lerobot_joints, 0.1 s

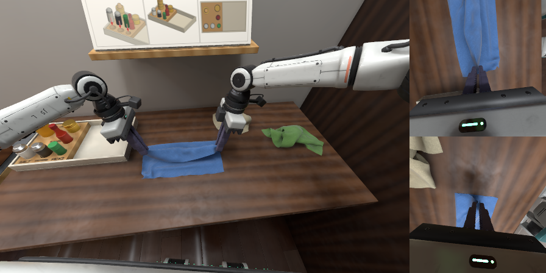R joints 104 15 -120 78 123 -63 131, 491 -32 863, -12 19 -97, -98 -16 9, 10. L joints 63 55 -63 101 -94 90 -38, 457 244 863, -2 -21 -98, -98 -16 5, 7. Torso joints 338. Base. Head 3 49. Camera 148 4 1304, 66 3 -75, 5 -100 0
{"right_j1.pos": 103.6, "right_j2.pos": 14.5, "right_j3.pos": -120.5, "right_j4.pos": 77.9, "right_j5.pos": 123.4, "right_j6.pos": -62.6, "right_j7.pos": 131.2, "right_grip.pos": 8, "left_j1.pos": 63.4, "left_j2.pos": 54.7, "left_j3.pos": -63.3, "left_j4.pos": 101.1, "left_j5.pos": -94.2, "left_j6.pos": 89.8, "left_j7.pos": -37.6, "left_grip.pos": 6, "t1.pos": 337.6, "forward.pos": 0.0, "left.pos": 0.0, "turn_left.pos": 0.0, "pan.pos": 3.0, "tilt.pos": 48.7}

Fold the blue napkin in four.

{"right_j1.pos": 104.1, "right_j2.pos": 14.0, "right_j3.pos": -121.5, "right_j4.pos": 79.6, "right_j5.pos": 122.1, "right_j6.pos": -61.7, "right_j7.pos": 133.3, "right_grip.pos": 1, "left_j1.pos": 63.1, "left_j2.pos": 54.6, "left_j3.pos": -64.1, "left_j4.pos": 102.6, "left_j5.pos": -95.3, "left_j6.pos": 90.3, "left_j7.pos": -35.9, "left_grip.pos": 4, "t1.pos": 337.6, "forward.pos": 0.0, "left.pos": -0.1, "turn_left.pos": 0.0, "pan.pos": 2.9, "tilt.pos": 48.6}
